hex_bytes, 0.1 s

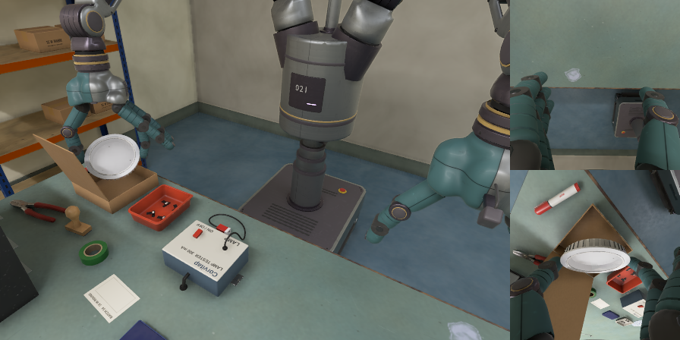R -412 460 798, 3 99 -13, 97 0 23, 148, tips 0 -89 233, 37 164 206, 0 87 236, -37 169 202. L 342 412 372, 0 100 0, -85 0 53, 202, tips 0 120 232, 37 -117 235, 0 -117 235, -37 -117 235. Camera 1347, 1 54 84, 100 -2 0

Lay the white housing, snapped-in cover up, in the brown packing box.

7FA7FA84E80080080056C800800800800800800800800800800800800800800800800800800000800800800800800800800800800800800800
